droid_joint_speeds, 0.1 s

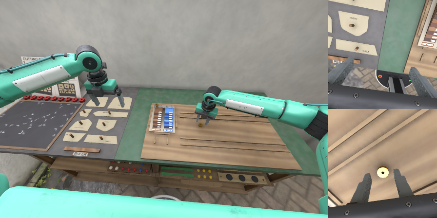R joints 79 41 -95 98 -100 79 81, 593 -195 876, 1 0 -100, -38 -93 0, 44. L joints 91 59 -81 116 95 -99 58, 509 285 1073, 0 0 -100, 0 -100 0, 110. Torso joints 658. Base. Camera 136 6 1449, 69 5 -72, 7 -100 0

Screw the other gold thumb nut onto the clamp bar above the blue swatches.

[0.00, 0.00, 0.00, 0.00, 0.00, 0.00, 0.00, 0.60, 0.00, 0.00, 0.00, 0.00, 0.00, 0.00, 0.00, 0.00, 0.000, 0.000, 0.000, 0.00]
